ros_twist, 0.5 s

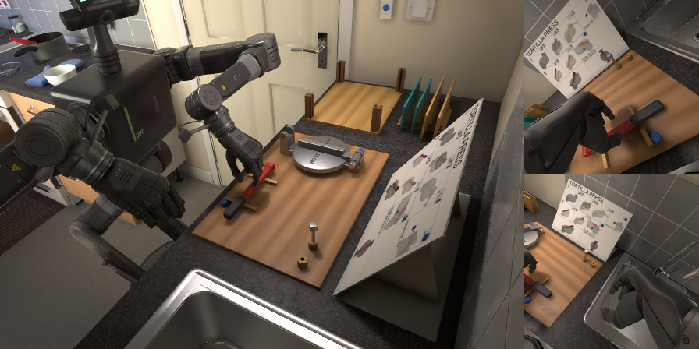R 411 -346 215, 0 26 -96, 100 0 0, 16, tips 15 25 124, 15 68 125, 6 44 74, -10 41 66, -21 39 60. L 429 -78 71, 0 0 -100, -99 14 0, 15, tips 15 -25 124, 15 -68 125, 6 -44 74, -10 -40 66, -21 -39 59. Base. Camera 784 -688 657, -35 69 -63, 92 38 -9

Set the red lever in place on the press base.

right_twist: {linear: {x: 0.000, y: 0.000, z: 0.000}, angular: {x: 0.00, y: 0.00, z: 0.00}}
right_gripper: {position: 0.016}
right_thumb: {thumb_x: 0.000, thumb_y: 0.000, thumb_z: 0.000}
right_index: {index_x: 0.000, index_y: 0.000, index_z: 0.000}
right_middle: {middle_x: 0.000, middle_y: 0.000, middle_z: 0.000}
right_ring: {ring_x: 0.000, ring_y: 0.000, ring_z: 0.000}
right_little: {little_x: 0.000, little_y: 0.000, little_z: 0.000}
left_twist: {linear: {x: 0.000, y: 0.000, z: -0.056}, angular: {x: 0.00, y: 0.00, z: 0.00}}
left_gripper: {position: 0.016}
left_thumb: {thumb_x: 0.000, thumb_y: 0.000, thumb_z: 0.000}
left_index: {index_x: 0.000, index_y: 0.000, index_z: 0.000}
left_middle: {middle_x: 0.000, middle_y: 0.000, middle_z: 0.000}
left_ring: {ring_x: 0.000, ring_y: 0.000, ring_z: 0.000}
left_little: {little_x: 0.000, little_y: 0.000, little_z: 0.000}
cmd_vel: {linear: {x: 0.000, y: 0.000}, angular: {z: 0.000}}
